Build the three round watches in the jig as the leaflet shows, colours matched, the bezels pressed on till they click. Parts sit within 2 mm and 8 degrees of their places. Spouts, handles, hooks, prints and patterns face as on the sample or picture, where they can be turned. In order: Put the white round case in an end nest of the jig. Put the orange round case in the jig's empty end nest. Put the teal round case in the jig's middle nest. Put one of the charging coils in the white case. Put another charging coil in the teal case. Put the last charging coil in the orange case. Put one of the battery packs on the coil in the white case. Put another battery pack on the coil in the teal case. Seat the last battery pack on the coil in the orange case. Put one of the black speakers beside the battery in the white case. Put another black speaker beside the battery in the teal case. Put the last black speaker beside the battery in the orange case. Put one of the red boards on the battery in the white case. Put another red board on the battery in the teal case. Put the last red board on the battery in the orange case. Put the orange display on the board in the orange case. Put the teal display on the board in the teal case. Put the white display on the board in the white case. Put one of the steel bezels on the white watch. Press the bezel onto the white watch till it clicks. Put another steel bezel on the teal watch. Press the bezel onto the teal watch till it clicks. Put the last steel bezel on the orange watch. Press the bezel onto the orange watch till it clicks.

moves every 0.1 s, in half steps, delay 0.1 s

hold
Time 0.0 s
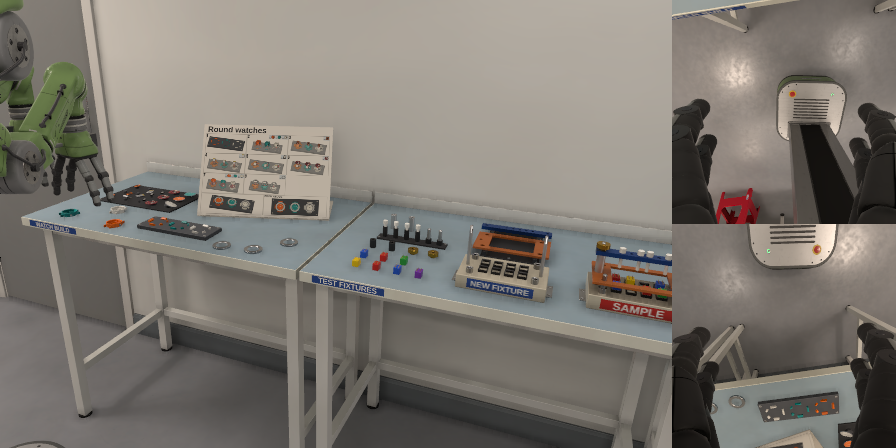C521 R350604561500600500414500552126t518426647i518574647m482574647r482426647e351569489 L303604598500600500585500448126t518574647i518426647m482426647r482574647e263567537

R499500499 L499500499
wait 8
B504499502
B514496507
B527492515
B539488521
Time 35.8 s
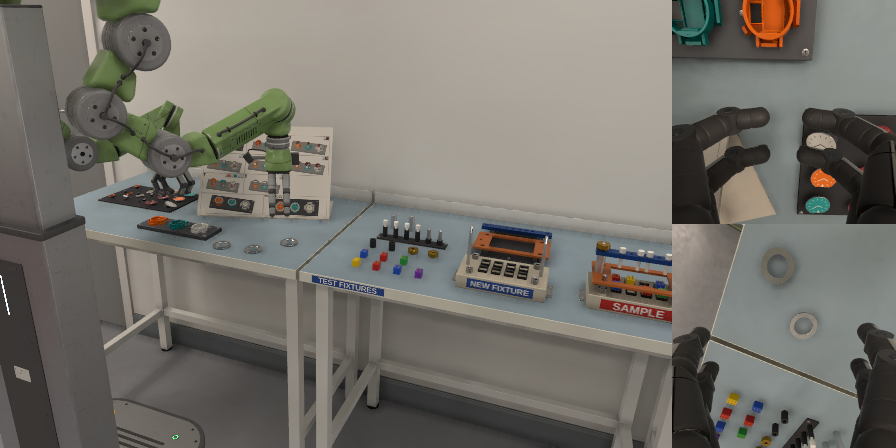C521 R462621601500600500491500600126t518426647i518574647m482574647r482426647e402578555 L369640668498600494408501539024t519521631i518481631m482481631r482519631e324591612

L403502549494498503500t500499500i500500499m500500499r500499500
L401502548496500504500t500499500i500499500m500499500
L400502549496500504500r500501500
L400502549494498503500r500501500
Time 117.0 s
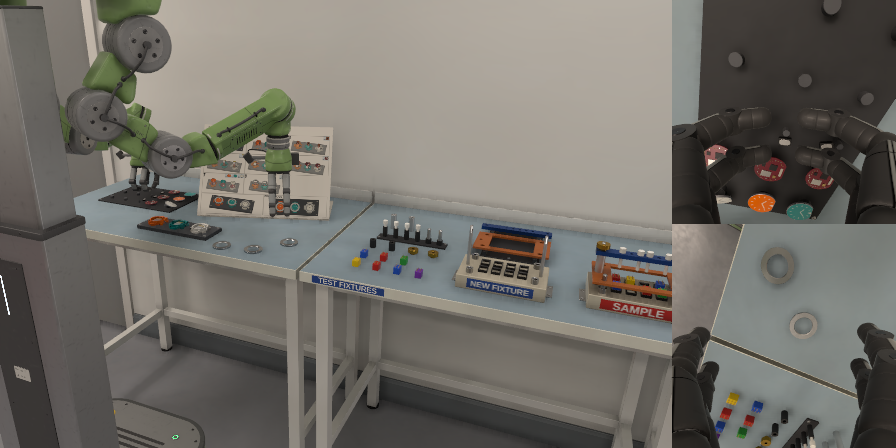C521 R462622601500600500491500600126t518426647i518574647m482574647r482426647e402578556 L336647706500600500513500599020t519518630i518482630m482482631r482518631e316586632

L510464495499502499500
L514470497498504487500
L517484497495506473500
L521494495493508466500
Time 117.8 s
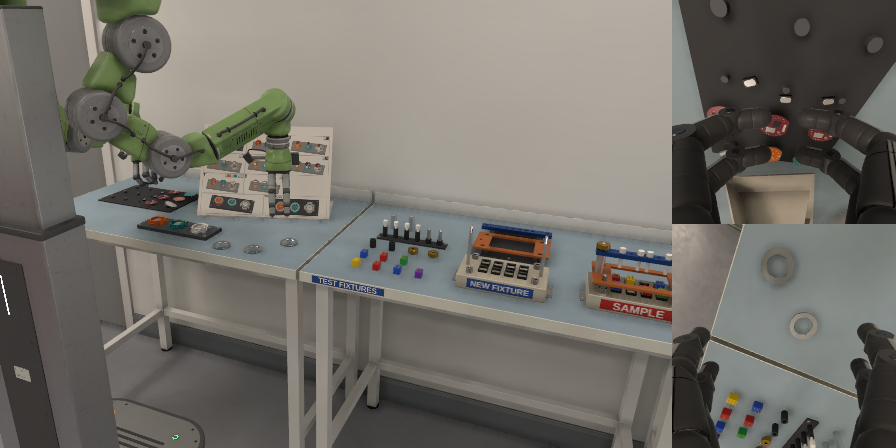C521 R462622601500600500491500600126t518426647i518574647m482574647r482426647e402578556 L345642705530595493522501598020t519518630i518482630m482482631r482518631e312585634

L511532497
L506524497
L501508496
hold
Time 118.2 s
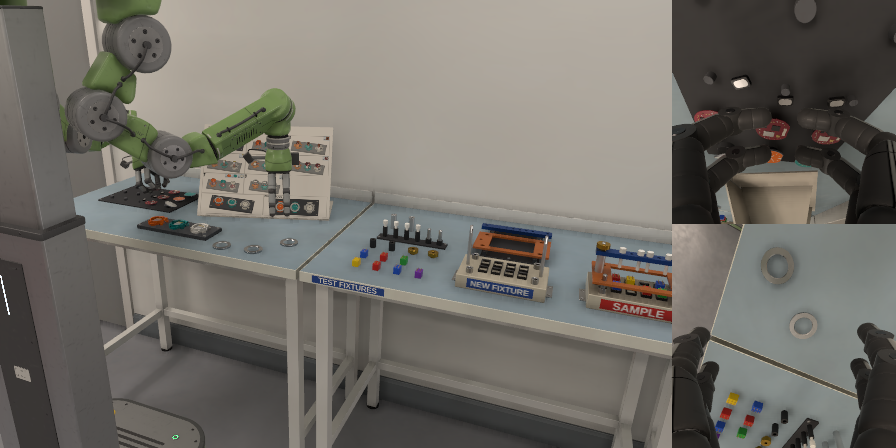C521 R462622601500600500491500600126t518426647i518574647m482574647r482426647e402578556 L347647705536593491523500597020t519518630i518482630m482482631r482518631e311586634

hold
L499512499
L500524500
L500526500
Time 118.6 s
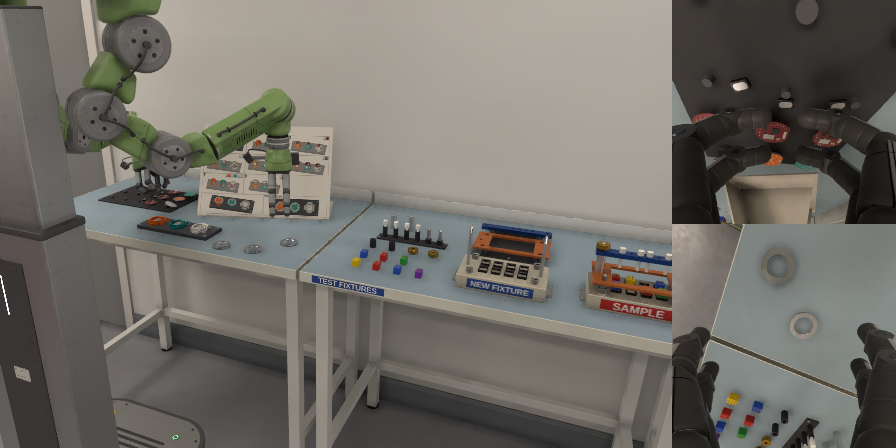C521 R462622601500600500491500600126t518426647i518574647m482574647r482426647e402578556 L347650705536593491523500597020t519518630i518482630m482482631r482518631e311586634

L500520497
hold
hold
hold
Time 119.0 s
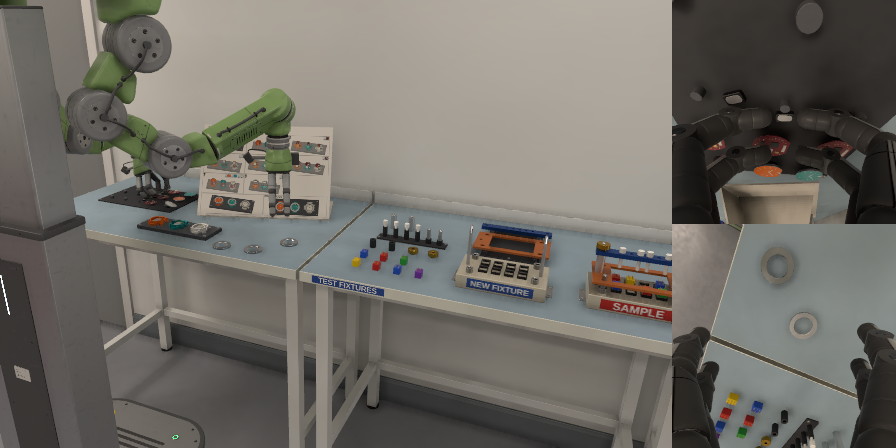C521 R462622601500600500491500600126t518426647i518574647m482574647r482426647e402578556 L347652705536593491523500597019t519518630i518482630m482482631r482518631e311586635

hold
Lt500498501i500502501m500503500r500497500
Lt500496501i500504501m500505500r500495500
Lm500505500r500495500
Lt500496500i500505500m500505500r500495500
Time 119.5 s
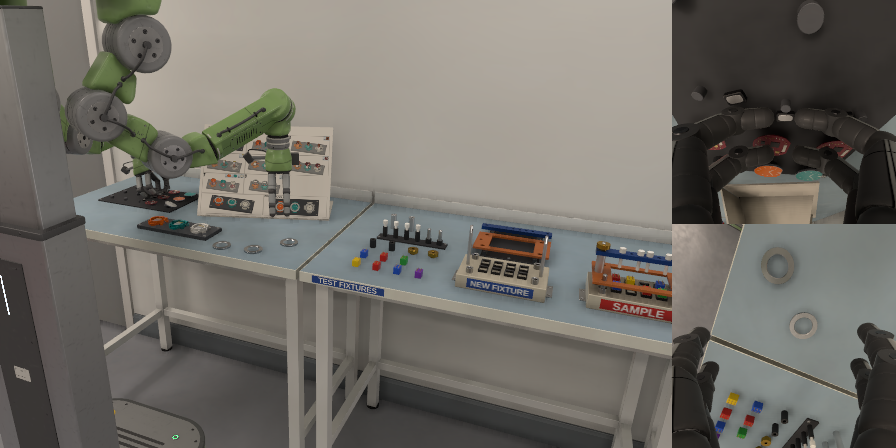C521 R462622601500600500491500600126t518426647i518574647m482574647r482426647e402578556 L347652705536593491523500597014t519515631i518485631m482485631r482515631e311586634

Li500505500m500505500r500495500
Lt500502500i500501500m500505500r500495500
Lm500505500r500495500
Lm500505500r500495500
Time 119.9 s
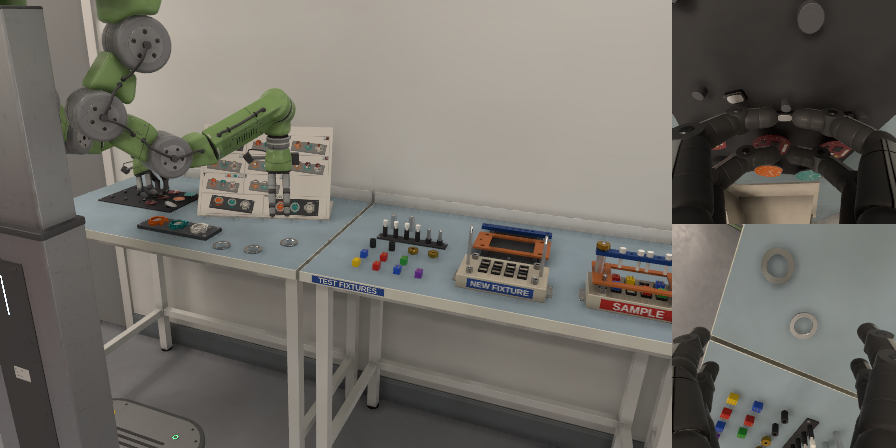C521 R462622601500600500491500600126t518426647i518574647m482574647r482426647e402578556 L347652705536593491523500597011t519514631i518487631m482490631r482509631e311586634

Lt500499500i500501499m500501499r500499499
Lt500497499i500504498m500503497r500497497
Lt500496499i500506498m500504497r500496497
Lt500496499
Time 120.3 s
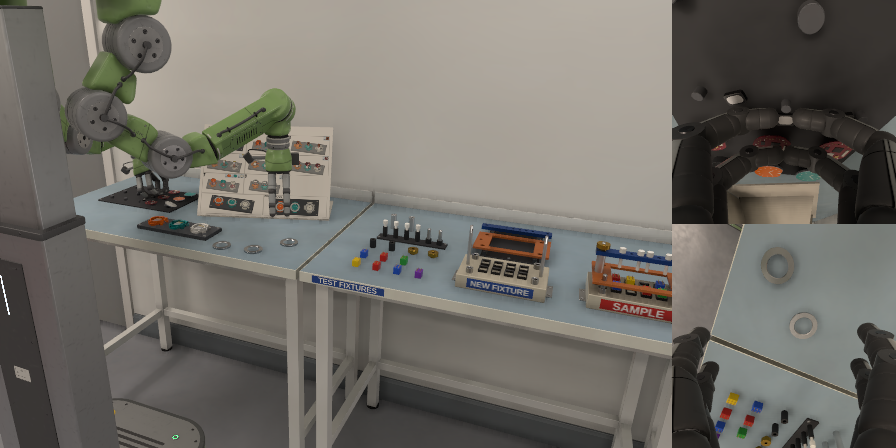C521 R462622601500600500491500600126t518426647i518574647m482574647r482426647e402578556 L347652705536593491523500597010t519514630i518488630m482493630r482507630e311586634

Li500506498m500504498r500495498
Lt500496498i500507497m500505498
Lt500494498i500509496m500506497r500494497
Lt500495498i500507497m500505498r500495498
Lt500499499i500502499m500502499r500498499
Lt500501500i500499500m500499500r500501500
Lt500502500m500498500r500502500
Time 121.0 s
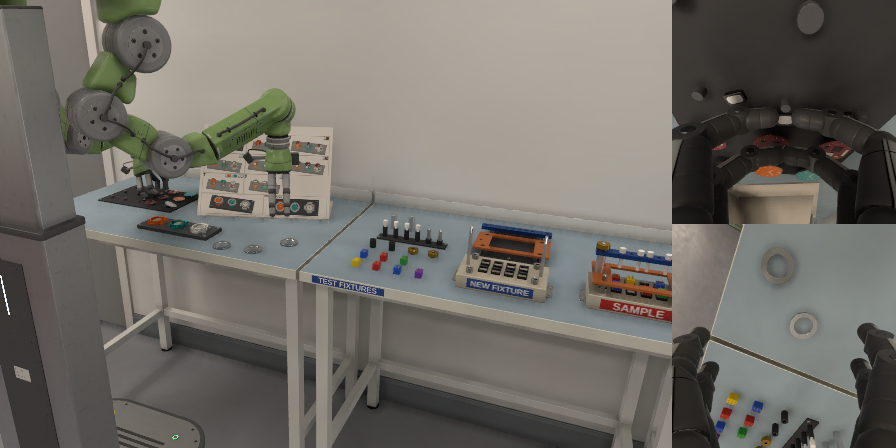C521 R462622601500600500491500600126t518426647i518574647m482574647r482426647e402578556 L347652705536593491523500597009t519513630i518488631m482493630r482506630e311586634

Lt500503500i500497500m500498499
Lt500504500i500496500m500497499r500502499
Lt500507501i500493500m500493500r500507500
Lt500508501i500491501m500490501r500511501
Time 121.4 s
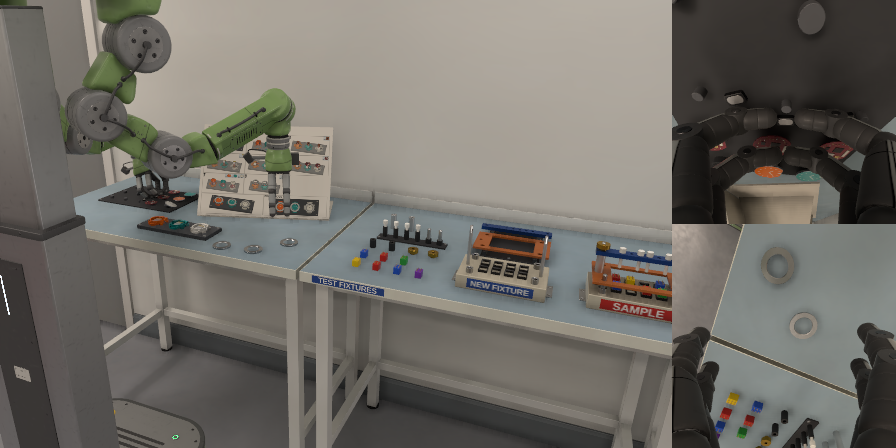C521 R462622601500600500491500600126t518426647i518574647m482574647r482426647e402578556 L347652705536593491523500597014t519516630i518486630m482491629r482508629e311586634

Lt500508502i500491501r500510501
Li500493501
hold
Lm500499500
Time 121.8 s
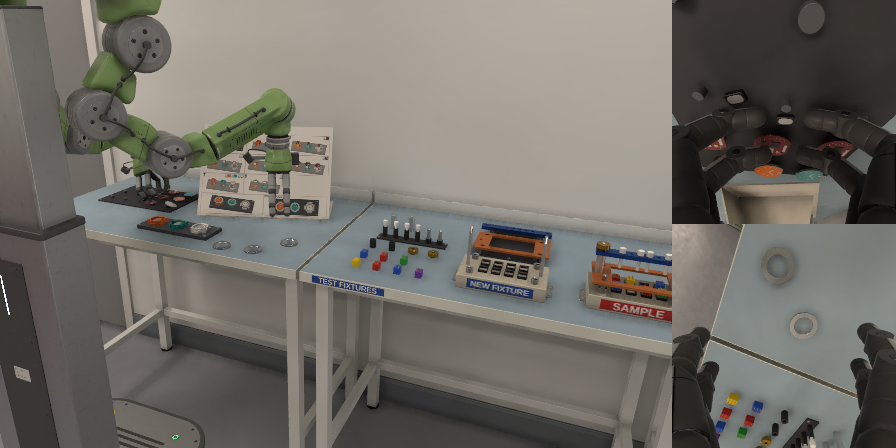C521 R462622601500600500491500600126t518426647i518574647m482574647r482426647e402578556 L347652705536593491523500597030t519523630i518477630m482482630r482519630e311586634

Lt499501501
Lt500498501i500500501
Lt500497500i500501500m500501500r500499500
Lt500495498i500505498m500504498r500495498
Lt500494498i500508497m500507497r500492497
L499498499t500494498i500508497m500508497r500492496
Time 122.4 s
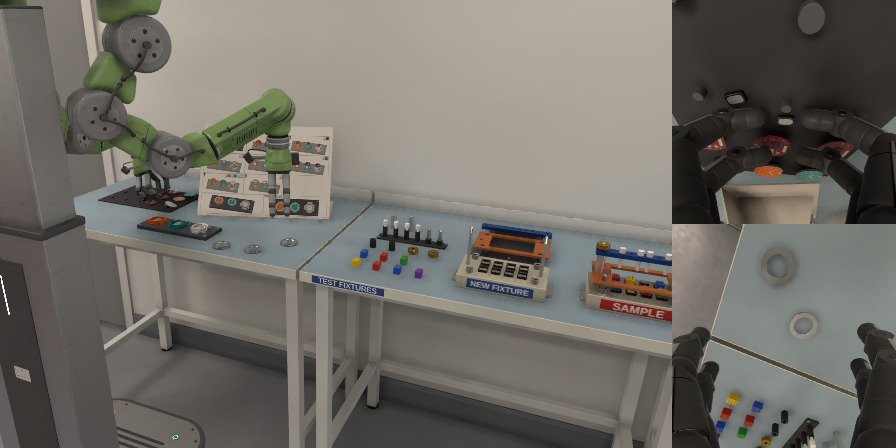C521 R462622601500600500491500600126t518426647i518574647m482574647r482426647e402578556 L347652705536593491523500597025t518520630i518479629m482483629r482517630e311586634

L499484499r500495498
L500474497t500497499i500504499
L500474497t500503502i500498503m500493503r500507503
L501478499r500507504
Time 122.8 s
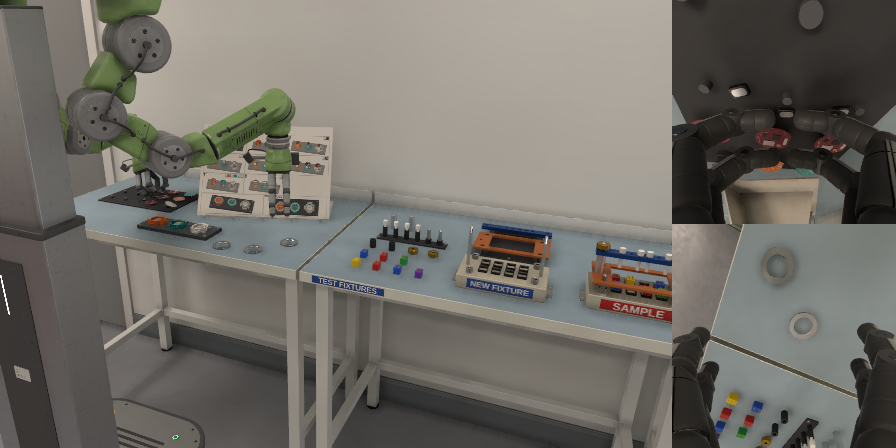C521 R462622601500600500491500600126t518426647i518574647m482574647r482426647e402578556 L347649704536593491523500597014t518515628i518485628m482489628r482512628e311586634

L500486500
L501494499499500499500r500503501
hold
hold
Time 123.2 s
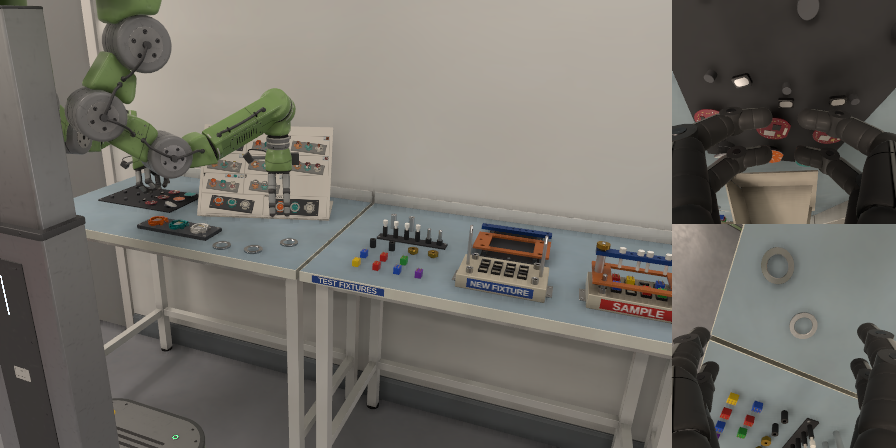C521 R462622601500600500491500600126t518426647i518574647m482574647r482426647e402578556 L348647705537593491523501597020t518518630i518483630m482482630r482518631e311586634

L494478495
L488462492501498501500
L484466491502492510500
L481484488501486520500
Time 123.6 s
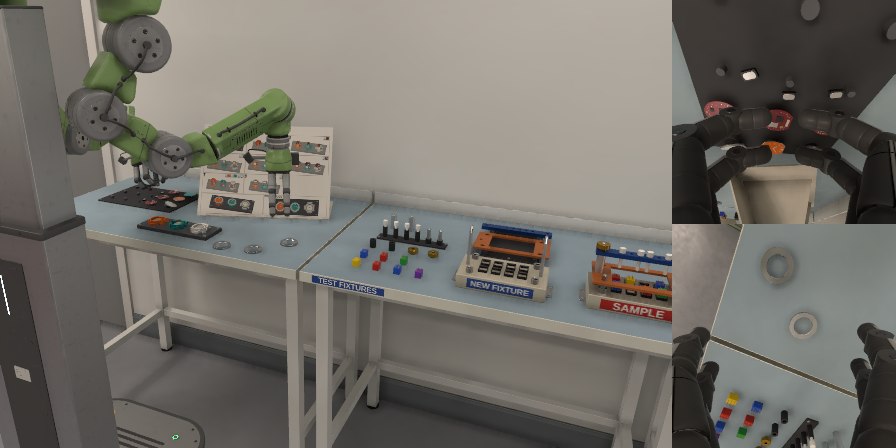C521 R462622601500600500491500600126t518426647i518574647m482574647r482426647e402578556 L346642704536593492522500598020t518518630i518483630m482482630r482518630e311586633

L474494484501480525500
L468498481502478527500
L467498480504480528500
L468500481503480530500
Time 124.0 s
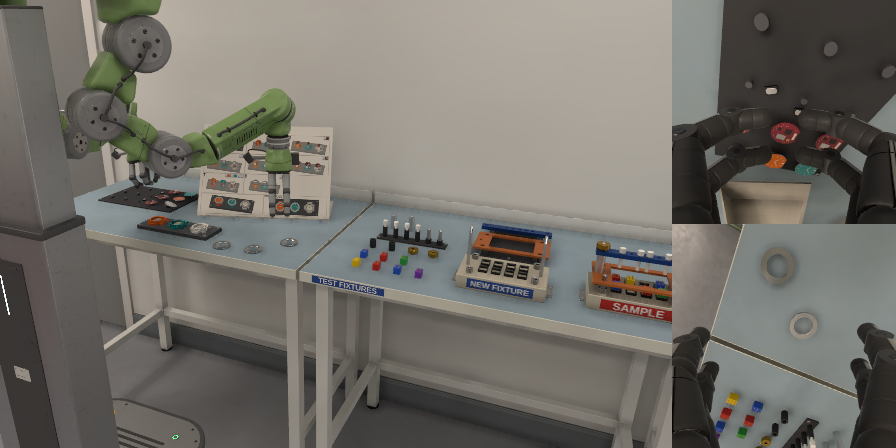C521 R462622601500600500491500600126t518426647i518574647m482574647r482426647e402578556 L340641701519598497507501600020t518518630i518483630m482482630r482518630e312588628

L470506483501480528500
L473512486502482524500
L480526489502488515500
L490534493
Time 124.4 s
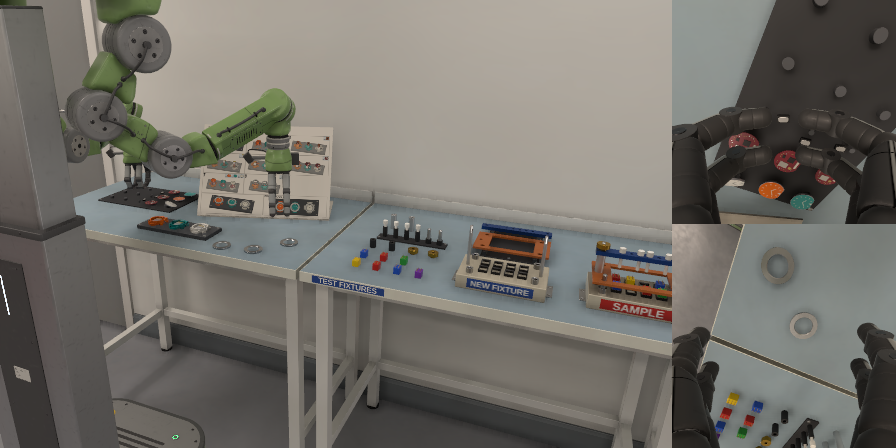C521 R462622601500600500491500600126t518426647i518574647m482574647r482426647e402578556 L333644697501600500493500600020t518518630i518483630m482482630r482518630e313590623

L497524497
hold
hold
hold
L499510499500502500500
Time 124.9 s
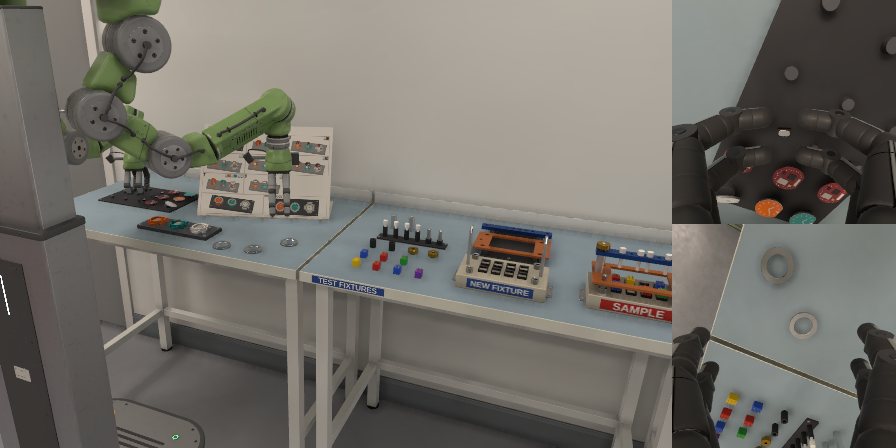C521 R462622601500600500491500600126t518426647i518574647m482574647r482426647e402578556 L333648697500600500493500600020t518518630i518483630m482482630r482518630e313590623

L499522499
L497526497500502500500
L498522496
L499516499
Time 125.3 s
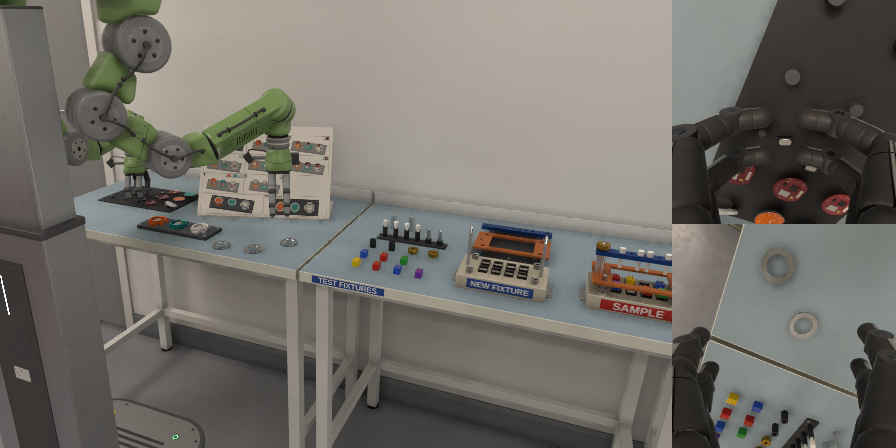C521 R462622601500600500491500600126t518426647i518574647m482574647r482426647e402578556 L333652697500600500494500600020t518518630i518483630m482482630r482518630e313591623

L499516499500500500500
hold
hold
hold
Lt500494500i500504500m500504500r500496500
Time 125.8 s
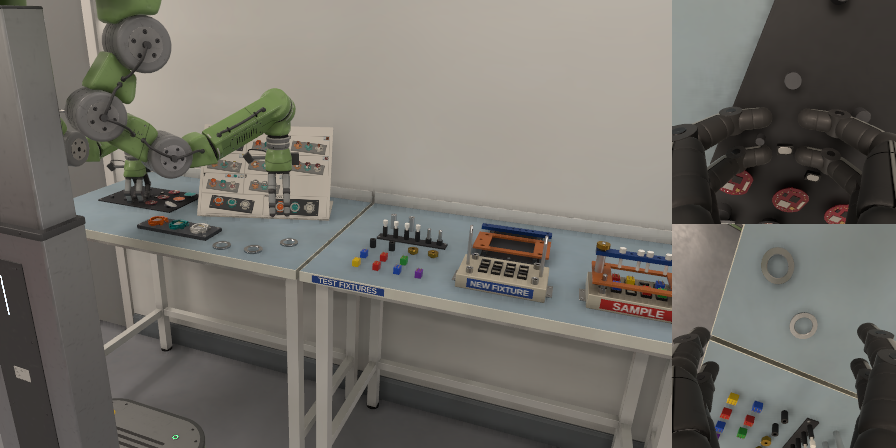C521 R462622601500600500491500600126t518426647i518574647m482574647r482426647e402578556 L333654697500600500494500600019t518518630i518483630m482482630r482518630e313591623

hold
Li500505500m500504500r500496500
Lt500497501i500504501m500504501r500496501
Li500504501m500504501r500496501
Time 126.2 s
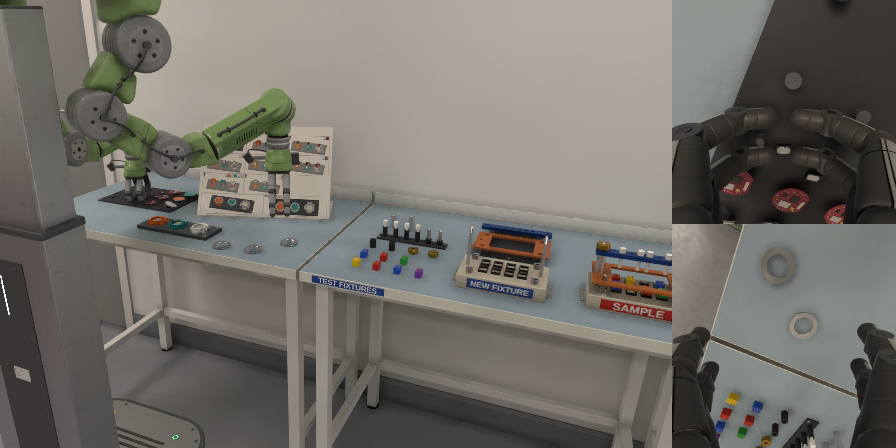C521 R462622601500600500491500600126t518426647i518574647m482574647r482426647e402578556 L333654697500600500494500600009t518512630i518487630m482486630r482514630e313591623

Lt500498500i500505500m500499500r500501500
Lt500497500i500505500
Lt500496500i500505500
Li500504500
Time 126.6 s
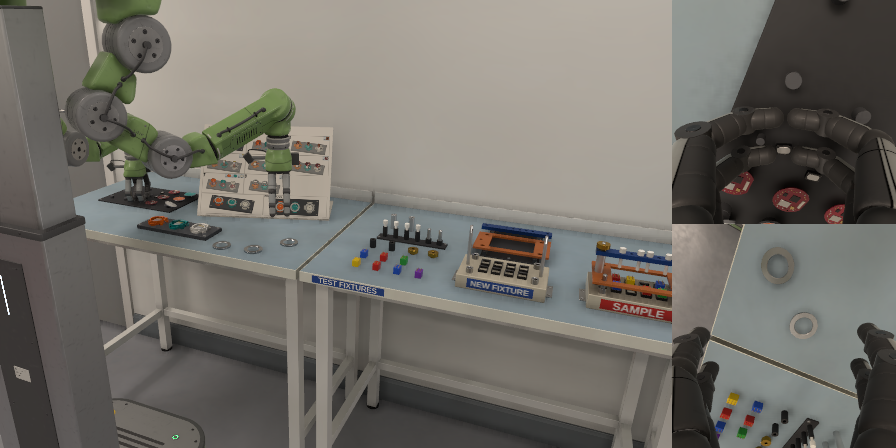C521 R462622601500600500491500600126t518426647i518574647m482574647r482426647e402578556 L333654697500600500494500600001t518509630i518492630m482486630r482514630e313591623

Lt500496500
Lt500501500i500501500m500501500r500499500
Lt500499498i500504497m500504498r500496498
Lt500497497i500508496m500508497r500492497
Li500507496m500506497r500494497
Lt500497499i500505498m500504499r500496499
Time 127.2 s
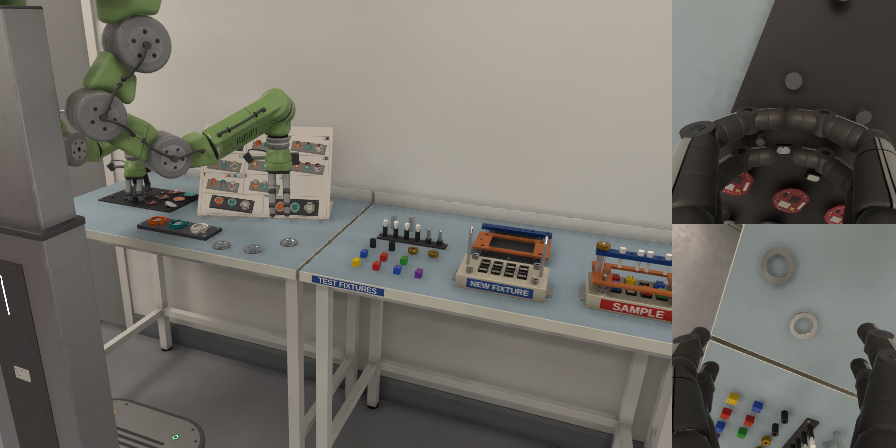C521 R462622601500600500491500600126t518426647i518574647m482574647r482426647e402578556 L333654697500600500494500600000t518507630i518496630m482487630r482513630e313591623

Li500504498
hold
Lm500505498
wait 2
L501480499
L503456497
L518440481500504500500i500505497r500495498
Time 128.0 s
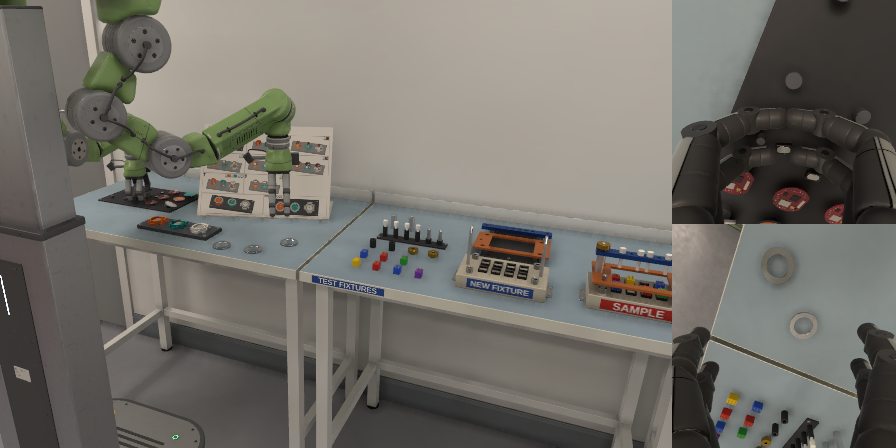C521 R462622601500600500491500600126t518426647i518574647m482574647r482426647e402578556 L333652697500600500494500600000t518507630i518495630m482488630r482513630e313591623

L535440459500508500500i500504497m500504498
L554458438500510500500t500499499i500502499m500502499r500498499
L566482425500512500500
L570498421497514500500t500500499i500502499
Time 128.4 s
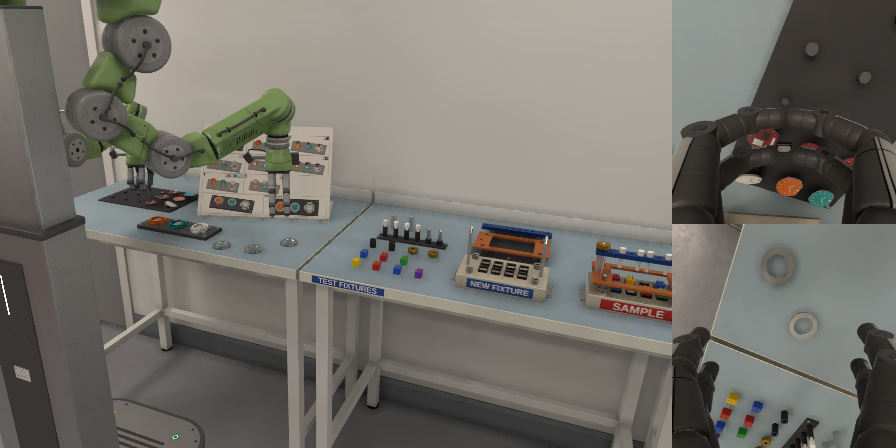C521 R462622601500600500491500600126t518426647i518574647m482574647r482426647e402578556 L341642688500600501500499600000t518508630i518495630m482487630r482513630e315592615

L572500422497514500500
L571498424499514499500
L569500422499514499500
L569500422499514499500
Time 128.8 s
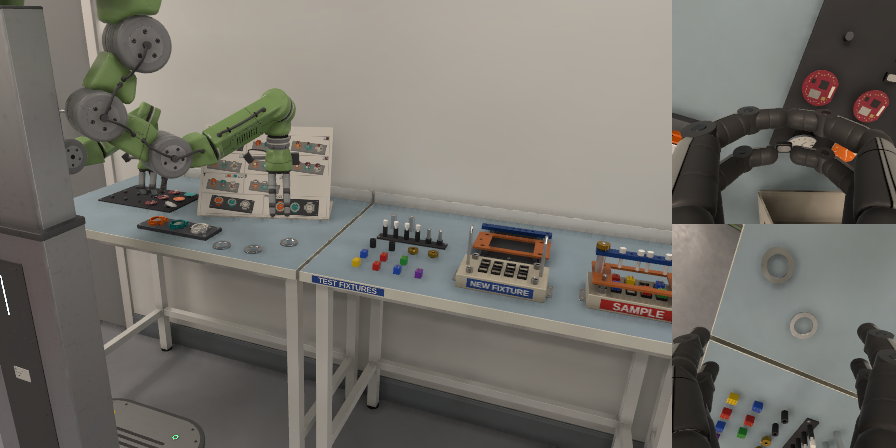C521 R462622601500600500491500600126t518426647i518574647m482574647r482426647e402578556 L357642672500600500510500600000t518508630i518495630m482488630r482513630e317593607

L570500421500514500500
L569500422500514500500
L571498424499514499500
L571498424499514499500t500498500
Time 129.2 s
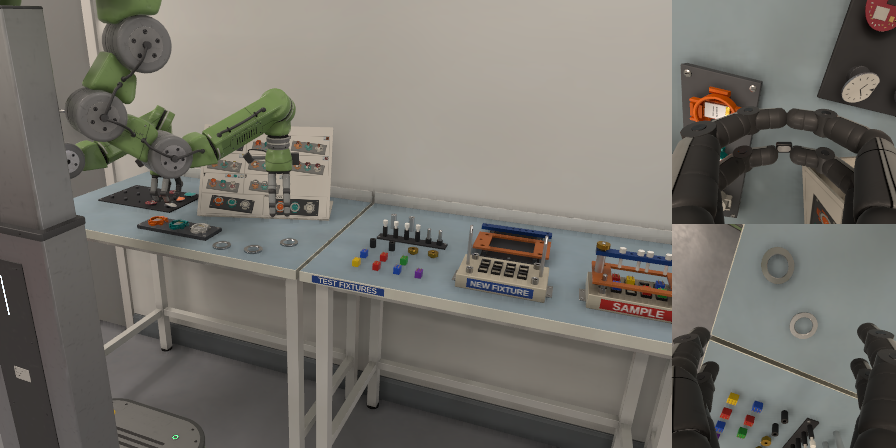C521 R462622601500600500491500600126t518426647i518574647m482574647r482426647e402578556 L370642658499600501519500598000t518508630i518495630m482488630r482513630e318594603

L569500422499514499500
L569500422499514499500
L569498422499514499500t500498499
L568500424499514499500
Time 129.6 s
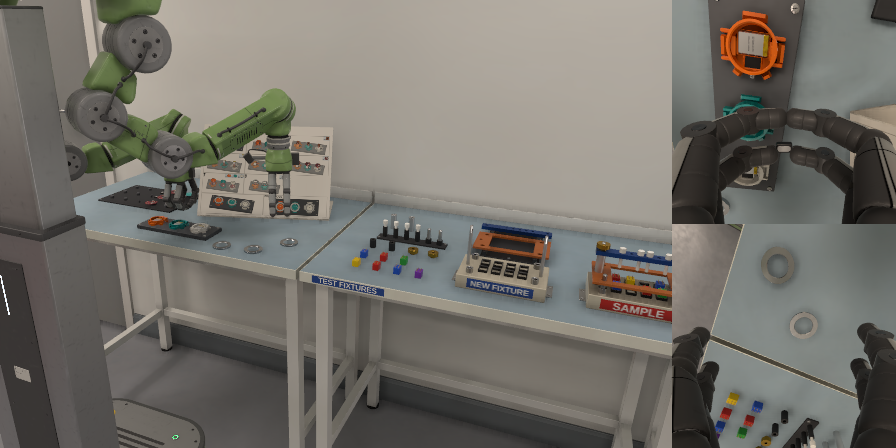C521 R462622601500600500491500600126t518426647i518574647m482574647r482426647e402578556 L385642642499600500529500596000t518508630i518495630m482488630r482513630e323594600

L565504427499514499500
L548516449
L523528475500504497500
L505526491t500499499
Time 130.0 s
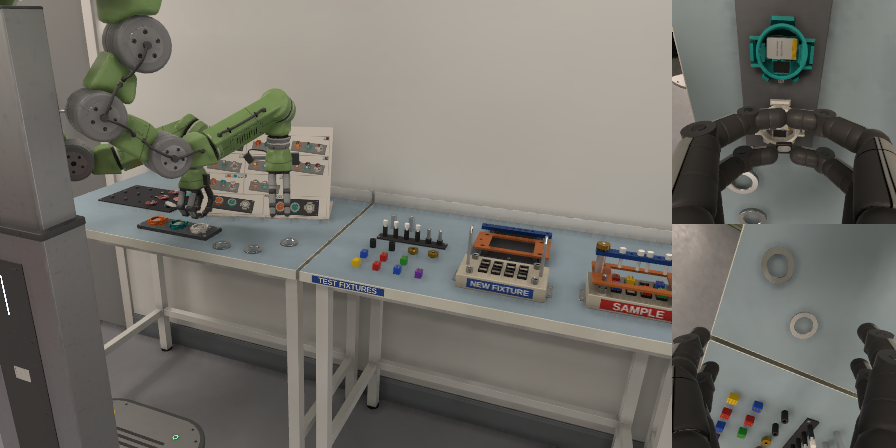C521 R462622601500600500491500600126t518426647i518574647m482574647r482426647e402578556 L400644628499600500537500593000t518508630i518495630m482488630r482513630e330594598

hold
hold
hold
hold
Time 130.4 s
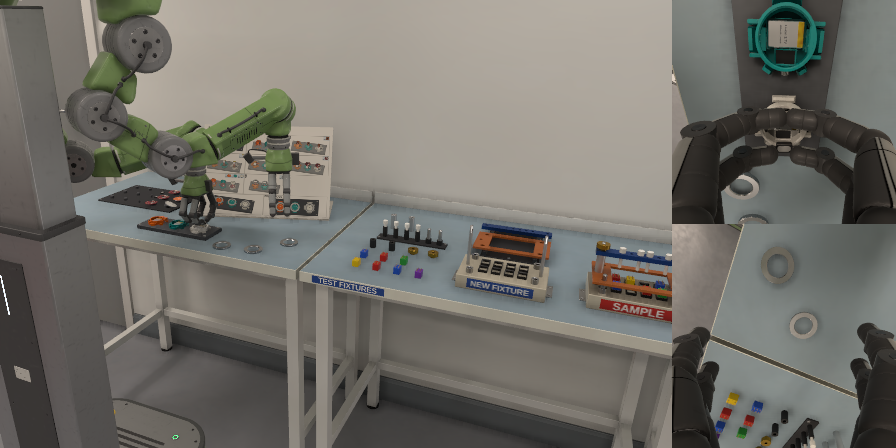C521 R462622601500600500491500600126t518426647i518574647m482574647r482426647e402578556 L400647627500600500538500593000t518508630i518495630m482488630r482513630e329594598

hold
hold
L496500502
hold
hold
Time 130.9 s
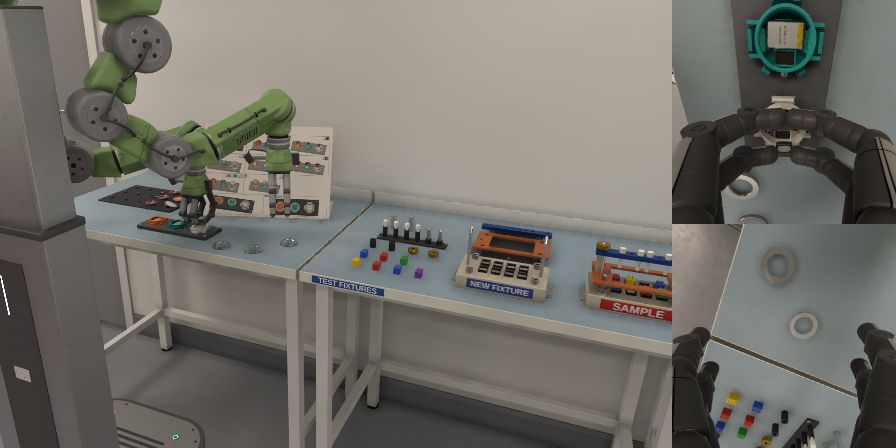C521 R462622601500600500491500600126t518426647i518574647m482574647r482426647e402578556 L400647628500600500538500593000t518508630i518495630m482488630r482513630e329594598

Lt500498499
hold
L497498497499502499500
L497502497498504496500t500499499
L497506497497506494500
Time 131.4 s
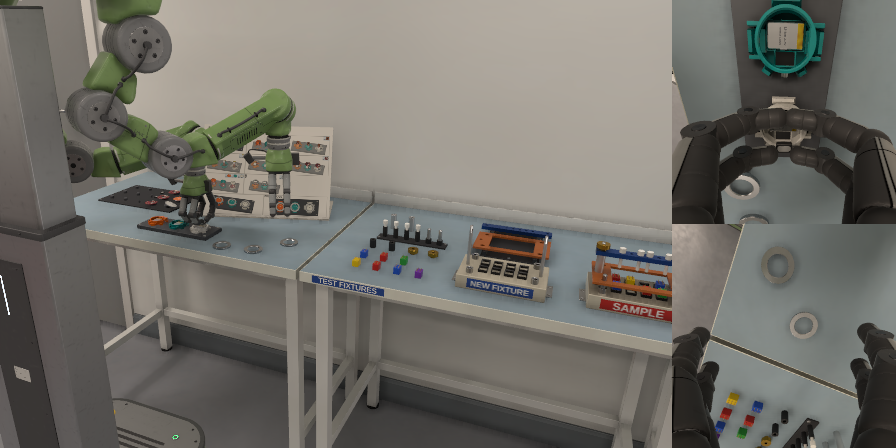C521 R462622601500600500491500600126t518426647i518574647m482574647r482426647e402578556 L400647628501600499538500592000t518508630i518495630m482488630r482513630e329594598

L497510497497506494500
L497508500
L497504500499502499500
Lt500498499
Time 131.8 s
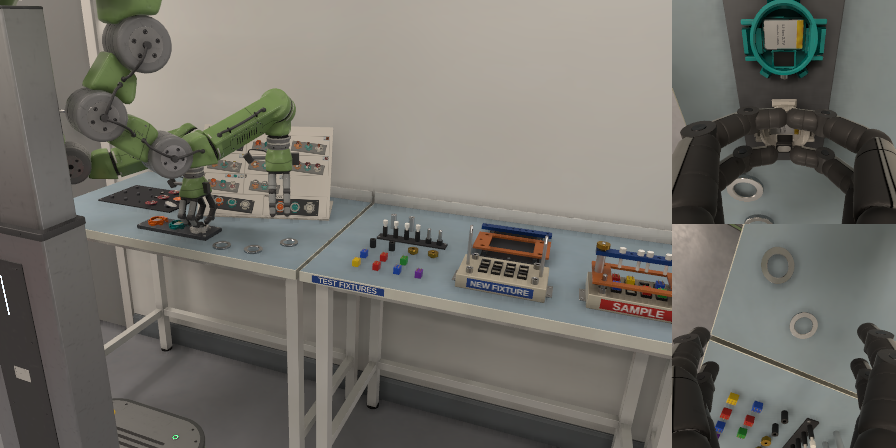C521 R462622601500600500491500600126t518426647i518574647m482574647r482426647e402578556 L400649627503600498541501591000t518508630i518495630m482488630r482513630e327595598

L499500499
hold
Lt500499500i500502499m500501500
Lt500503500i500496500m500498500r500501499
Lt500509500i500489500m500495500r500504500
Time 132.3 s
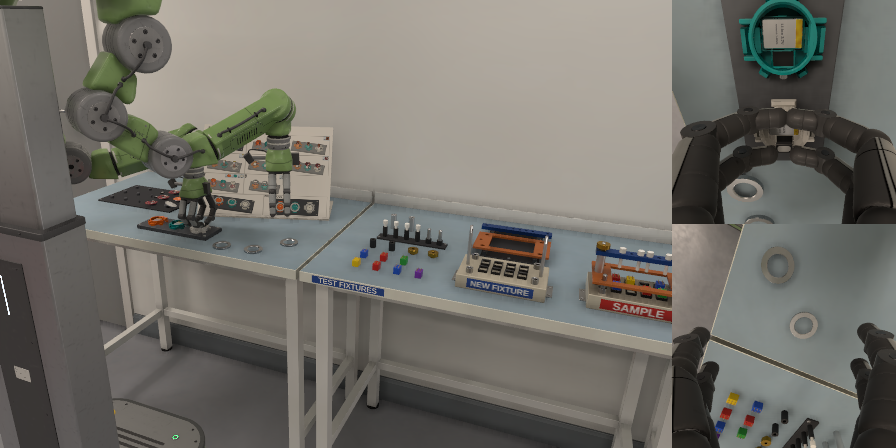C521 R462622601500600500491500600126t518426647i518574647m482574647r482426647e402578556 L400649627503600497542501591000t518509630i518494630m482487630r482513630e327595598

Lt500511501i500486501m500493501r500506501
Lt500508501i500489501m500495501
Lt500504500i500494500
Lm500499500
